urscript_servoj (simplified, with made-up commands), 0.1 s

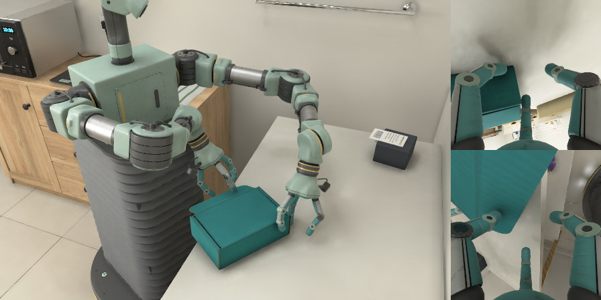R joints 96 -4 -107 128 -158 103 117, 358 102 54, 47 20 -86, -87 22 -43, 85, tips 0 -51 146, 43 25 147, -43 25 147. L joints 85 35 -94 80 -97 68 41, 610 125 44, 16 -45 -88, 94 33 0, 70, tips 0 43 146, 37 -21 146, -37 -21 147. Torso joints 250. Base. Camera 1089 -543 848, -62 55 -56, 68 74 -3
right: servoj([1.6700, -0.0724, -1.8681, 2.2423, -2.7528, 1.7909, 2.0382])
right: rq_move(103)
right: set_thumb([0.000, -0.051, 0.146])
right: set_index([0.043, 0.025, 0.147])
right: set_middle([-0.043, 0.025, 0.147])
left: servoj([1.4919, 0.6184, -1.6380, 1.3975, -1.6912, 1.1795, 0.7121])
left: rq_move(130)
left: set_thumb([0.000, 0.043, 0.146])
left: set_index([0.037, -0.021, 0.146])
left: set_middle([-0.037, -0.021, 0.147])
set_torso([0.250])
set_base([0.000, 0.000, 0.0000])

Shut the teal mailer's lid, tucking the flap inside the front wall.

right: servoj([1.6494, -0.0549, -1.8789, 2.2244, -2.7504, 1.7638, 2.0254])
right: rq_move(104)
right: set_thumb([0.000, -0.050, 0.147])
right: set_index([0.044, 0.026, 0.146])
right: set_middle([-0.044, 0.025, 0.147])
left: servoj([1.4898, 0.6178, -1.6381, 1.3950, -1.6892, 1.1797, 0.7102])
left: set_index([0.037, -0.021, 0.147])
set_base([0.000, 0.000, -0.0003])
